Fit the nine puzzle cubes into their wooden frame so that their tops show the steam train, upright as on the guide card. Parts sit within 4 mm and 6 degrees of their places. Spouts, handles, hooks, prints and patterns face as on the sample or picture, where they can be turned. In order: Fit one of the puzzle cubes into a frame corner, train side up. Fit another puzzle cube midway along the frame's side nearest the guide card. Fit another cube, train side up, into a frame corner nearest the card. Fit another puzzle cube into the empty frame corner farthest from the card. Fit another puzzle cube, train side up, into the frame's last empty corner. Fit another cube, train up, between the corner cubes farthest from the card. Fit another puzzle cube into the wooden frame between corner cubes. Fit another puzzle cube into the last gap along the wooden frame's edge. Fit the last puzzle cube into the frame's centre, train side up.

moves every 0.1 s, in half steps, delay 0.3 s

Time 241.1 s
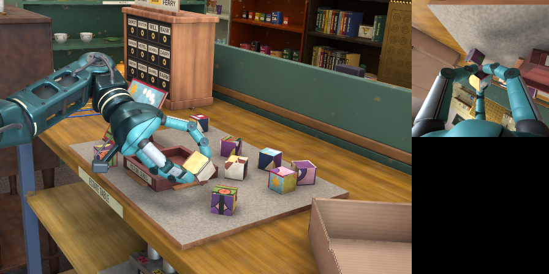C519 R497583447577564495507500600032t500486652i512507652m461522653e417555413

R509492502548538483500
R510492503548540483500
R510494503548542483500
R509494502547544484500
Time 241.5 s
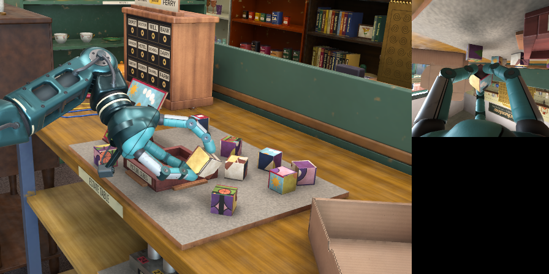C519 R498581448585553497527461588032t500486652i512507652m461522653e416555412

R509496502544546487500
R509496502543546489500
R506498502540548489500
R504500501539550491500
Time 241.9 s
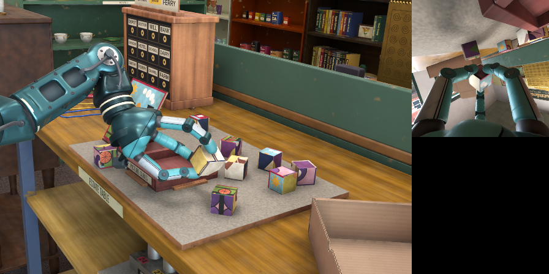C519 R501579448589544487543430558032t500486652i512507652m461522653e418555414

R504502501539552491500
R504504501538554492500
R503504503534556494500
R502504504532556496500
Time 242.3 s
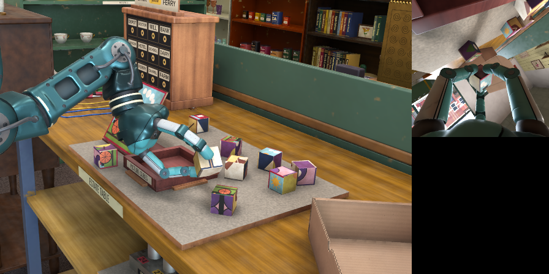C519 R502579448585544470550415517032t500486652i512507652m461522653e422555419

R499504504531558494500
R499506504528558495500
R502506504525560495500
R502506504525560495500
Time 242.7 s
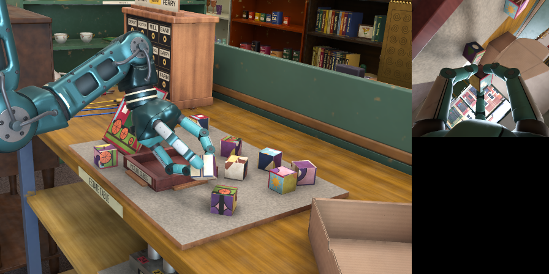C519 R502580448570550450544414475032t500486652i512507652m461522653e427554425

R501506506524560494500
R501506506521562494500
R502506507518562494500
R503506505518562494500
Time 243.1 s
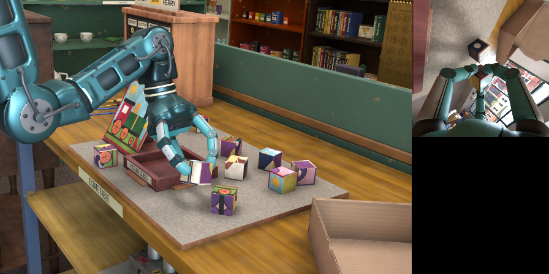C519 R502582449547559435523420444032t500486652i512507652m461522653e434553432

R503508505515562492500
R506510505512562489500
R507512504509562486500
R507516501504560485500
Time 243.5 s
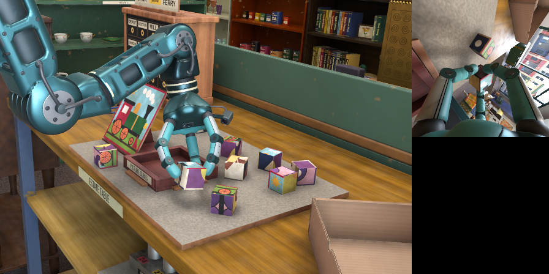C519 R501583450518568429490429430032t500486652i512507652m461522653e441550437

R504520501500550484500
R503522500497536485500
R500524500498520490500
R499522502
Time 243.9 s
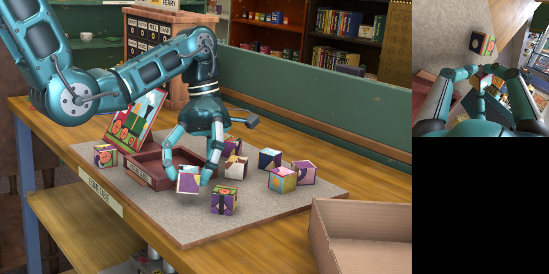C519 R502586451492572431454436439032t500486652i512507652m461522653e448548440

R500514500
hold
R498500499
hold
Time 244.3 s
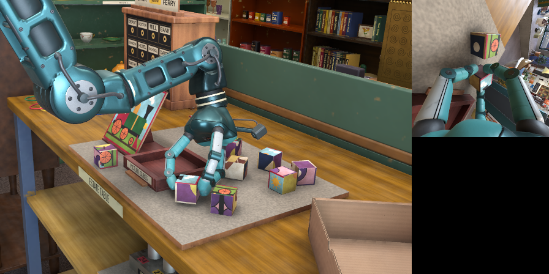C519 R502591451485571432439439450032t500486652i512507652m461522653e449547440

hold
R500500500
hold
hold
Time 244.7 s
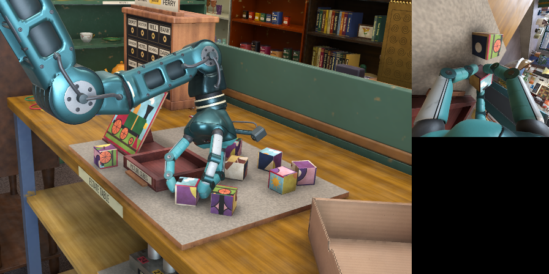C519 R502592451485572432439439449032t500486652i512507652m461522653e448547440

Ri499499501m493504500
Ri498499500
Ri497498500m493504500
Ri499499500m495503500
Ri501500500m498501500
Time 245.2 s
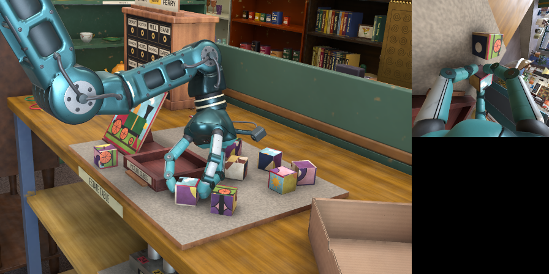C519 R502592451485572432439439449033t500486652i512507652m460523653e448547440

Rm501500500
Rm501500500
hold
hold
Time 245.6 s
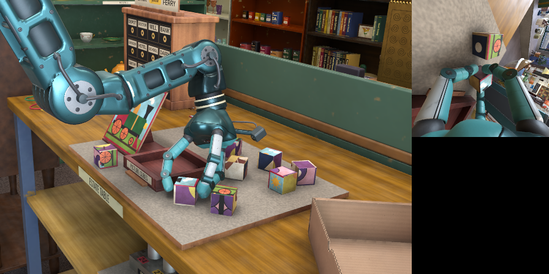C519 R502592451485572432439439449037t500486652i511506652m453527653e448547440

R503486500
R503472500
R501462498511500496500
R500462497525500495500m499500499
R499470494543500492500
R498478493556498489500
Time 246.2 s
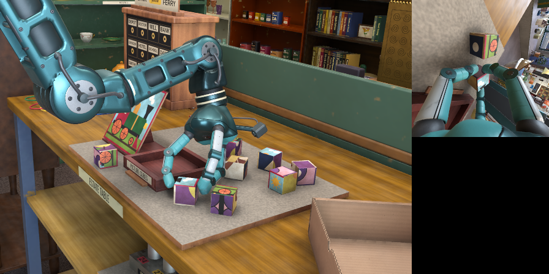C519 R502589451485572432439439449037t500486652i512507652m454527653e449547440

R498484490561498489500
R496486489561498489500
R495490488554498488500
R493498486545498490500
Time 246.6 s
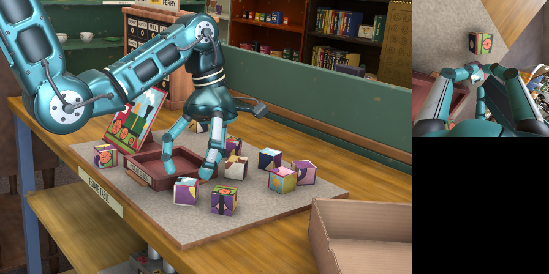C519 R502583451491589455437460434037t500486652i512507652m453527652e445550433

R495506491528500495500
R497512497514500499500
R500510503506500499500
R502506501
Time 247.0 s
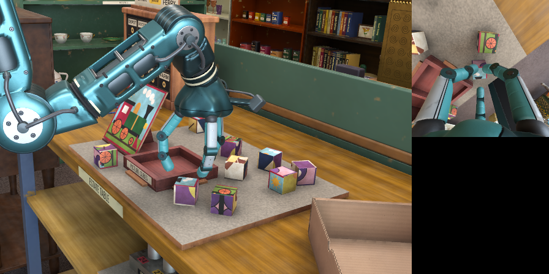C519 R501581449499600493436494423037t500486652i512507652m453527652e435554423

hold
hold
hold
hold
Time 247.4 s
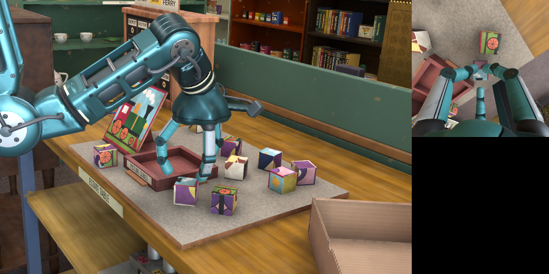C519 R501583449500600500436500423037t500486652i512507652m453527652e432554421

hold
R500508500
R499516502500498500500
R497522500
R500524500
R501524498
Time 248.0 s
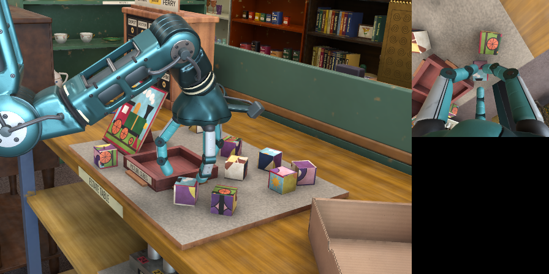C519 R501583449500600500436500423037t500486652i512507652m453527652e432554421

R500520500t500499500
hold
hold
hold
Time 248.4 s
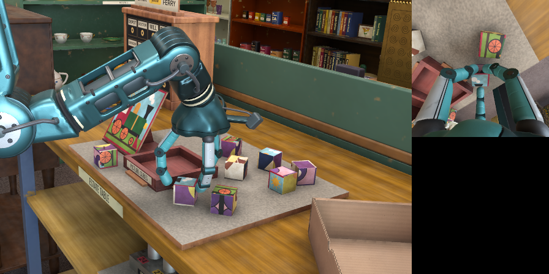C519 R501588449500600500436500423037t500486652i512507652m453527652e430554421

Rm506497500
hold
Rm506497500
Rm505497500
Rm505497500
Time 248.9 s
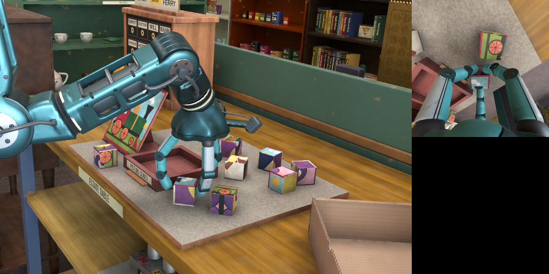C519 R501590449500600500436500423037t500486652i512507652m454527652e429554420

hold
Rm504497500
Rt500501501m504498501
hold
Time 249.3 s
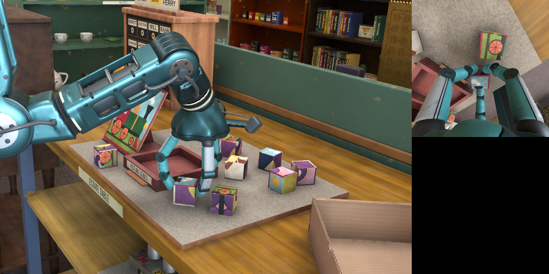C519 R501590449500600500436500423033t500485652i512507652m460523652e429554420

Rt500502501i500500501
Rt500502500
Rt500502499
R500500500
R500488500
R500472503500498500500
R503464518501488498500t500499500i500500499
R505462538501474498500t500499499
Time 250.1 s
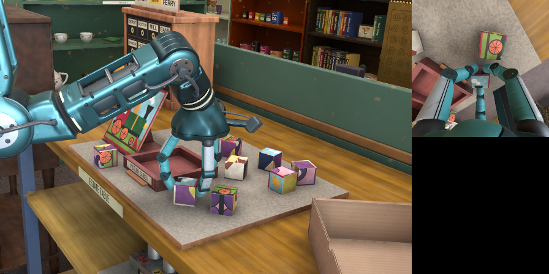C519 R501589449500600500436500423032t500486653i512507653m461523653e430554420

R505470556500462500500t500499498i501501499
R508478569500454500500
R510484573500448500500
R508486572500448500500t500501500i500500499
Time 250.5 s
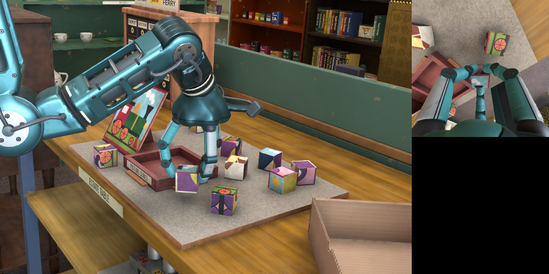C519 R501583453501600500444501417032t500486653i512507653m461523654e434554422

R508488572502450501500
R506492570502452501500
R506498562501460498500
R506506549501472498500
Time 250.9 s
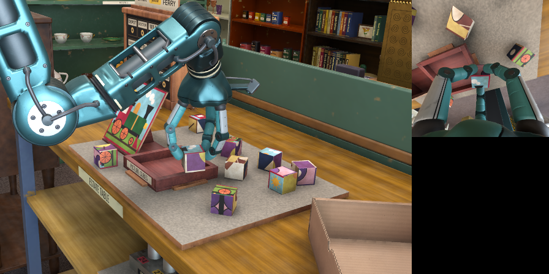C519 R503579467501600500476500403033t500485651i513507652m461522654e444551428

R504516527502484501500
R501520508
R498514499
R500506497501500498500
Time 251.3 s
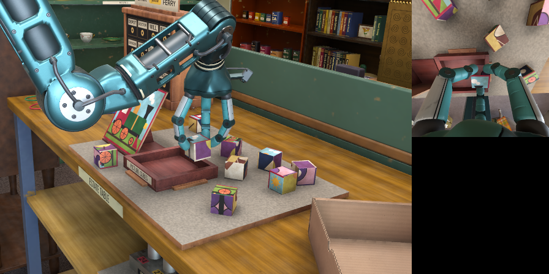C519 R504579481501600500505500400033t500486652i513507651m461522654e451548434

hold
hold
hold
R500498500
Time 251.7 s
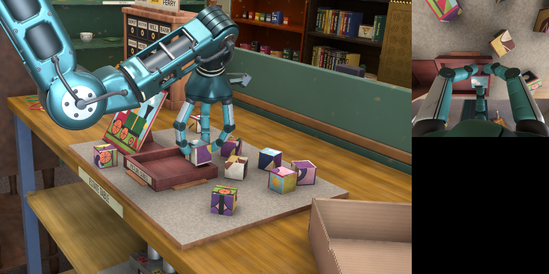C519 R504582482501600501508501400033t500486652i513507651m461522654e451548434

hold
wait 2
R499502502496500505500
R499506504495502509500
R499506504496502507500
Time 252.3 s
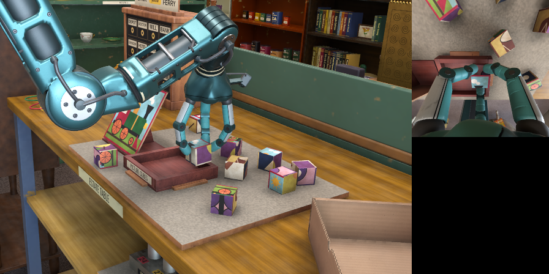C519 R504582482501600501508501400033t500486652i513507651m461522654e451548434

R499506502
R498510499
R498516499
R500518500
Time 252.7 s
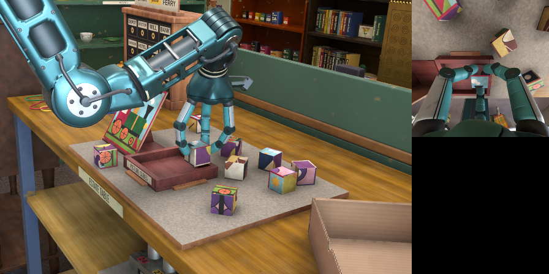C519 R504583482497600498507499400033t500486652i513507651m461522654e453547436

R502518501
R500516500
R500512500
R503506500
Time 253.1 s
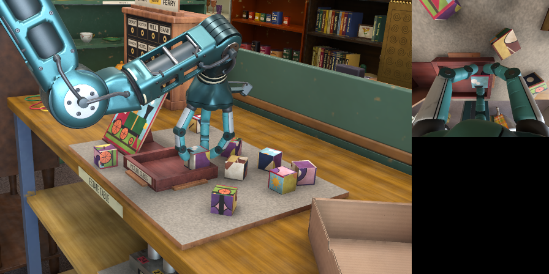C519 R504586482497600498507499400033t500486652i513507651m461522654e452547435

R506502499
R506500499
hold
Rt500501501i498499501
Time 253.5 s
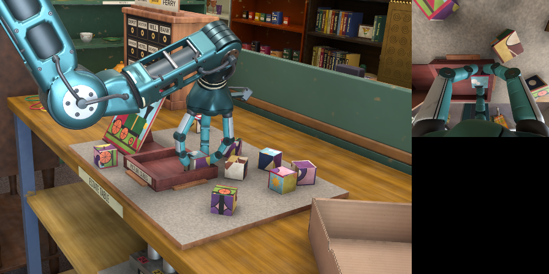C519 R504588482497600498507499400033t500486652i513507651m461522654e451548435

Rt500502501
Rt500503500i497498500m493504500
Rt500503500i497498500
Rm493504500
R500500500t500499500i500500501m494503500
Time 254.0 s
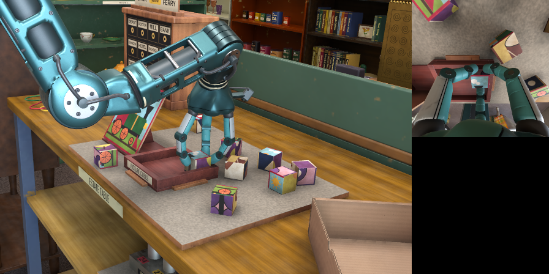C519 R505588482497600498507499400032t500486653i512507652m461523654e452547435

Rt500498500i502501500m498501500
Rm500500499
hold
Rt500499500
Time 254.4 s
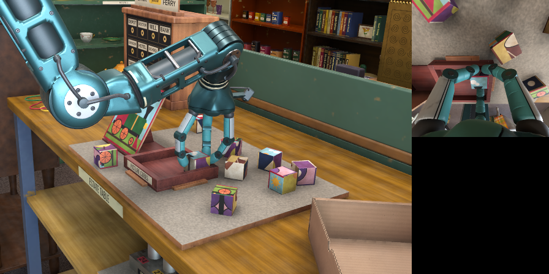C519 R505588482497600498507499400034t500488653i510506652m454527654e452547435

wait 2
R502484501
R502470504
R502462523501496498500
R498462546503490497500
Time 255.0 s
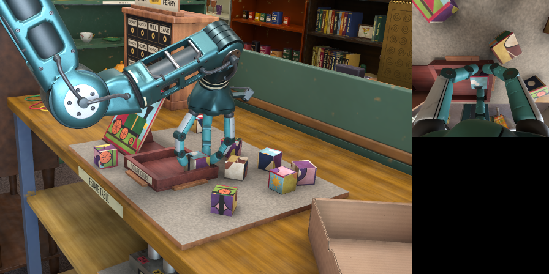C519 R505588482497600498507499400037t500486652i512507652m454527653e452547435

R495472574502482494500
R496486596505478491500
R495494606506474489500
R494496604506472489500
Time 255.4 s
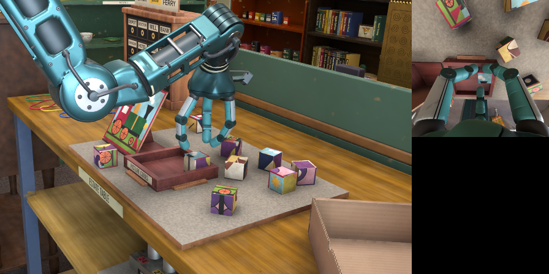C519 R505580489498600500512500401037t500486652i512507652m454527653e455545438

R494496601507472488500
R495496600507472488500
R494498601507472488500
R495498603505472488500
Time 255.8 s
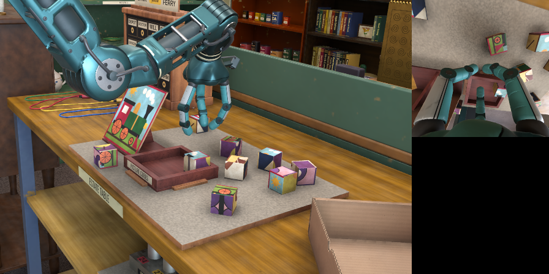C519 R504579511506600503531501405037t500486652i512507652m454527653e458540449

R495500600505476488500
R496502593503480490500
R495508571504486493500
R497512550502490494500
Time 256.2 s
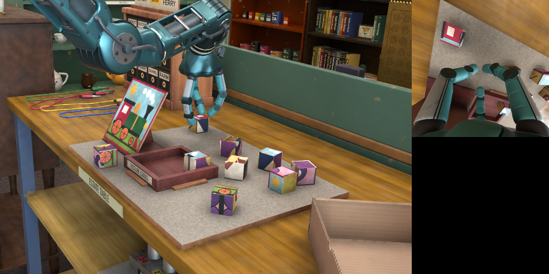C519 R503578532513599508550501413037t500486652i512507652m454527653e461532461

R499518523
R501520508501498498500
R500514500
hold
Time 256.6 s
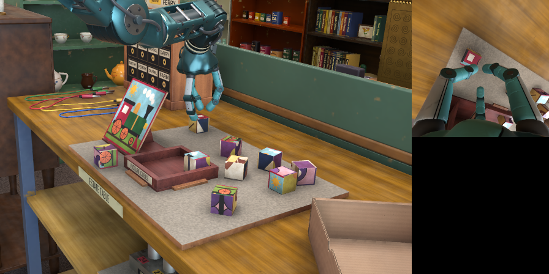C519 R503580546517598511558499418037t500486652i512507652m454527653e463521472

hold
Rt500490499m513493500
Rt500488500m507496503
Rt500487501m507496503
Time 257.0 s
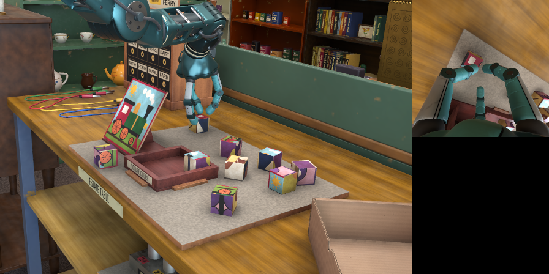C519 R503583547517598512558499419037t500486652i512507652m454527653e463520473

Rt500483501m507496502
Rt500483501m510494501
Rt500483500m511494500
Rt500482499m511494499
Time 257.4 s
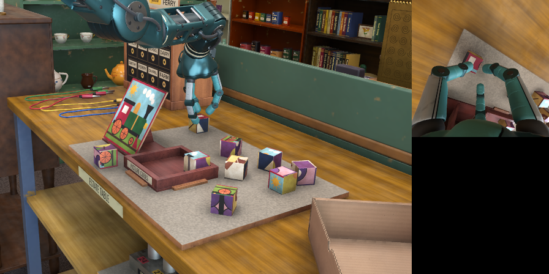C519 R503583547517598512558499418040t500474653i512507652m461522655e463520473

Rm511493498
Rm511493498
Rt500497500m511494498
Rm510494498
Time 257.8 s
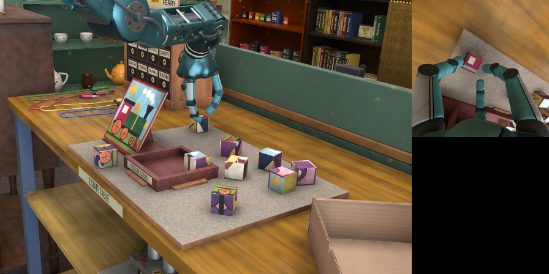C519 R503583547517598512558499418045t500452653i512507652m473515655e463520473

hold
hold
Rm501499500
hold
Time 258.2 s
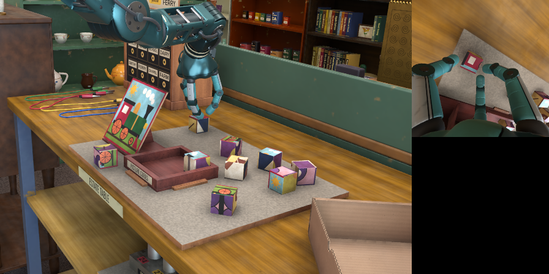C519 R503583547517598512558499418039t500446653i512507652m486508653e463520473

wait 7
R500508500502500501500
R500516500
R500522500
R500524500
R500524500
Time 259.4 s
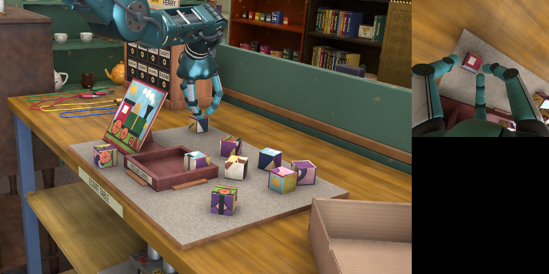C519 R503584547517598512558500418038t500446653i512507652m488507653e463520473

R500520500
hold
hold
hold
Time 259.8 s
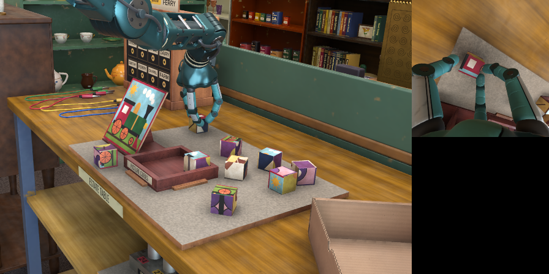C519 R503589547517598512558500419038t500446653i512507652m488507653e464519474

Rt500510500
hold
Rt500510500
Rt500509500
Rt500509499
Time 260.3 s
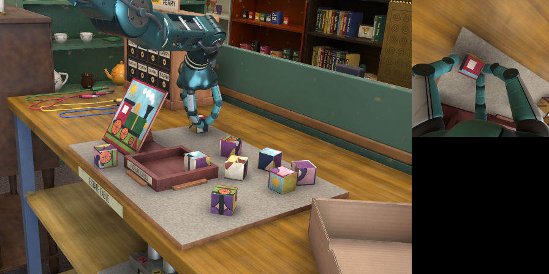C519 R503589547517598512558500418037t500448653i512507652m488507653e464518474

Rt500509499m501500499
hold
Rm502499498
hold
Rm503498499
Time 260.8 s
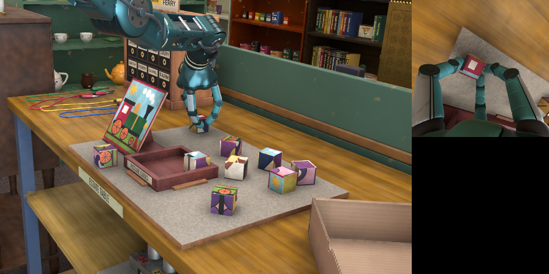C519 R503589547517598512558500418032t500456653i512507653m487507653e464518474

hold
hold
R500484500499498502500
R500464500
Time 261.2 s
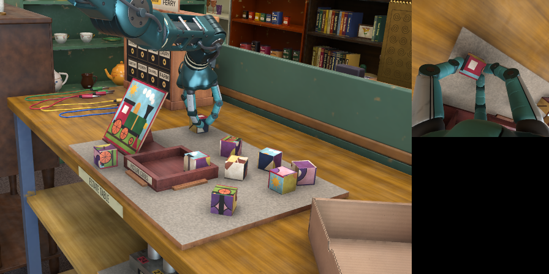C519 R503589547517598512558500418031t500456653i512507653m487507652e464518474

R502440501500494500500
R500426497498488496500
R497420495497474487500
R492426491497462479500
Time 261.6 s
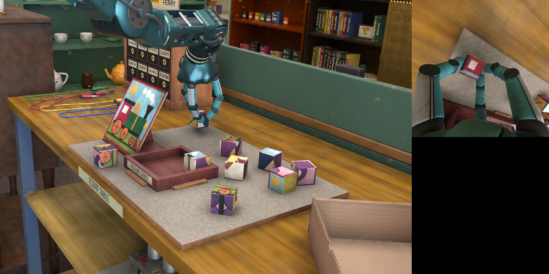C519 R503585547516598512559500419031t500456653i513507653m488507653e464518474

R492438491497454469500
R495448491498452465500
R495456491498450462500
R498458490498452459500
